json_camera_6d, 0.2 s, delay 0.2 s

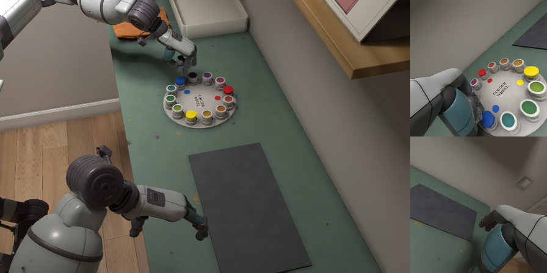R -84 206 970, 0 67 74, 100 -4 4, 119, tips 21 -14 152, 30 130 154, 6 130 155. L -80 -231 1559, 1 66 75, -100 -1 2, 0, tips 30 -55 100, 26 -62 154, 8 -54 93. Base. Camera 1088, 0 -67 -74
{"right": {"position": [-0.084, 0.206, 0.970], "rotation": [-0.057, -0.743, 0.666, 0.998, -0.040, 0.040], "gripper": 0.119, "thumb": [0.021, -0.014, 0.152], "index": [0.030, 0.130, 0.154], "middle": [0.006, 0.130, 0.155]}, "left": {"position": [-0.080, -0.231, 1.559], "rotation": [-0.027, 0.748, -0.663, -1.000, -0.014, 0.025], "gripper": 0.000, "thumb": [0.030, -0.055, 0.100], "index": [0.026, -0.062, 0.154], "middle": [0.008, -0.054, 0.093]}, "base": [0.000, 0.000, 0.000]}

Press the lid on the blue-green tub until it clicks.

{"right": {"position": [-0.084, 0.207, 0.971], "rotation": [-0.057, -0.743, 0.667, 0.998, -0.040, 0.041], "gripper": 0.119, "thumb": [0.021, -0.014, 0.152], "index": [0.030, 0.130, 0.154], "middle": [0.006, 0.130, 0.155]}, "left": {"position": [-0.121, -0.191, 1.543], "rotation": [-0.028, 0.747, -0.665, -1.000, -0.019, 0.021], "gripper": 0.000, "thumb": [0.030, -0.055, 0.100], "index": [0.025, -0.060, 0.154], "middle": [0.008, -0.054, 0.093]}, "base": [0.000, 0.000, 0.000]}
